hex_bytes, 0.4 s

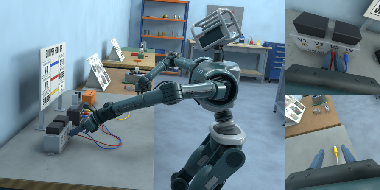R 44 543 2110, 3 59 81, 100 0 -4, 55. L -280 555 1350, -81 59 4, 4 -1 100, 12. Base. Camera 608, 2 25 97, 100 -7 0

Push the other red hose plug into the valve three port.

7AD8158898008008009857FE7FF7F47FE7EE801C0D800800800
